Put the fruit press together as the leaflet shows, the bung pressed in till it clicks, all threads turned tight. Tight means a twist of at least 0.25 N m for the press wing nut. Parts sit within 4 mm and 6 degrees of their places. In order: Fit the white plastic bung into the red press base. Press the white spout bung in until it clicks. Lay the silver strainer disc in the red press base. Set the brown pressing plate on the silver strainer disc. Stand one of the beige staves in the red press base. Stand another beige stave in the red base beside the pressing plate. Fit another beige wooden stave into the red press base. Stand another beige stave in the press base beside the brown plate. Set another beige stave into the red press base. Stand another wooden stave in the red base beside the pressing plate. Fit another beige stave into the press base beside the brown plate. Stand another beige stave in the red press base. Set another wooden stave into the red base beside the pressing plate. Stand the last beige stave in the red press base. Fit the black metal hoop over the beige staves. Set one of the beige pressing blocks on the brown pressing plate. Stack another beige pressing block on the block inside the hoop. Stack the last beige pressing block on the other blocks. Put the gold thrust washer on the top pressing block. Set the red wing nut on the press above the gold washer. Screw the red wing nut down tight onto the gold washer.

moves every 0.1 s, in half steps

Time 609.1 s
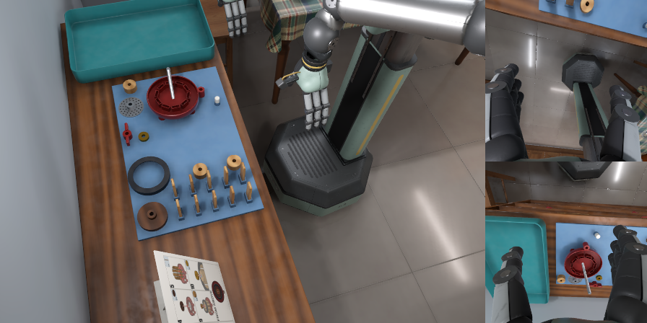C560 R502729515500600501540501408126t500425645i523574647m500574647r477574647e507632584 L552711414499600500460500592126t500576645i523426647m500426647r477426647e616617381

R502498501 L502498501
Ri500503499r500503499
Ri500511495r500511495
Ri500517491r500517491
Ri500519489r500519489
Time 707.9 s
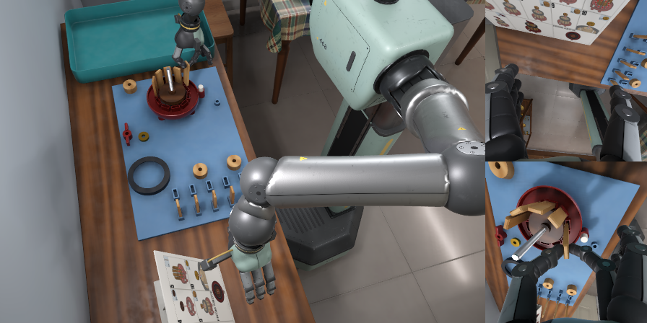C560 R468754486487599491583515554003t500489644i523578645m500510646r477577645e505661556 L514711306499600500460500592126t500576645i523426647m500426647r477426647e587620310

hold
R502496499
hold
R502498499
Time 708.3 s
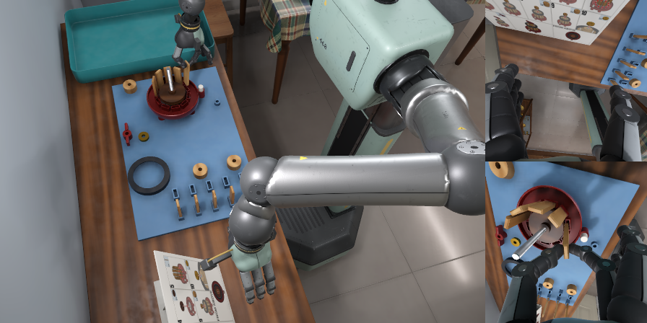C560 R468754485487599491583515554003t500489644i523578645m500510646r477577645e505661556 L514711307499600500460500592126t500576645i523426647m500426647r477426647e587620310

hold
hold
R502512501
R502526501
R502526501
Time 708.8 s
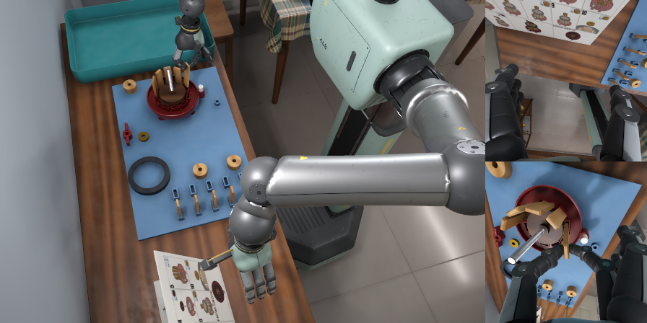C560 R468757485487599491583515554003t500489644i523578645m500510646r477577645e504661555 L514711307499600500460500592126t500576645i523426647m500426647r477426647e587620310

R500516500
R502512501
R502508499
R499504496
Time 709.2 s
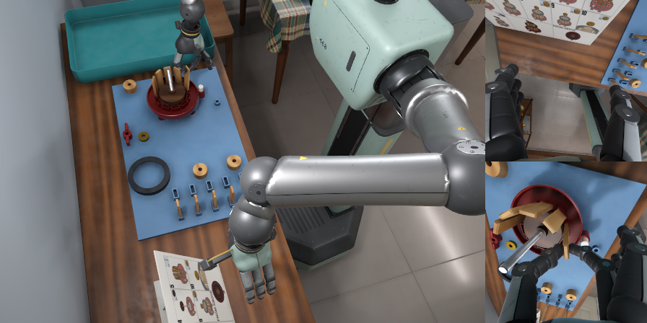C560 R468760485487599491583515554003t500489644i523578645m500510646r477577645e504662555 L514711307499600500460500592126t500576645i523426647m500426647r477426647e587620310

R493502494
R490504491
R490506491
R495514495499498502500e491510493
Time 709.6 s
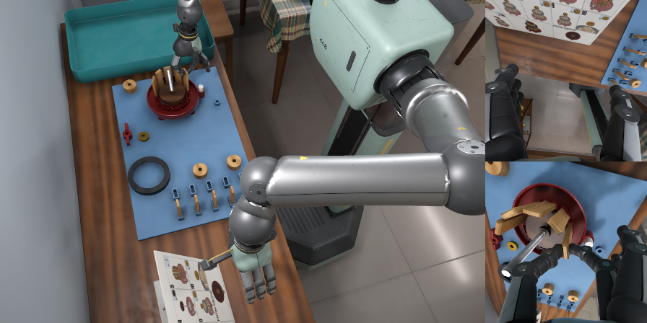C560 R466761484487599491583515554003t500489644i523578645m500510646r477577645e501661552 L514711307499600500460500592126t500576645i523426647m500426647r477426647e587620310

R501520498e495516496
R502514501
hold
hold
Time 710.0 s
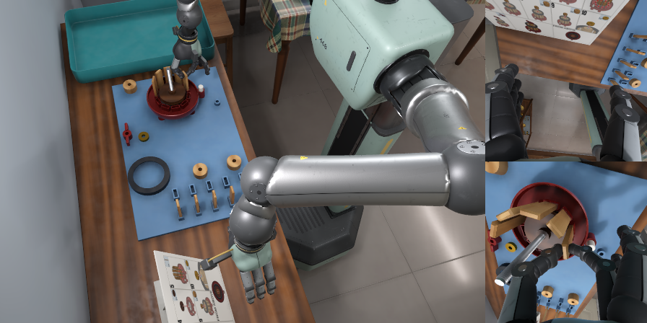C560 R466764483487599491582516555003t500489644i523578645m500510646r477577645e501663552 L514711307499600500460500592126t500576645i523426647m500426647r477426647e587620310

Rt500506498m500490496
Rt500502499m500497499
Rt500499500m500501500
hold
Rt500499500
Rm500501500
Rt500497500i500502499m500503500r500502499
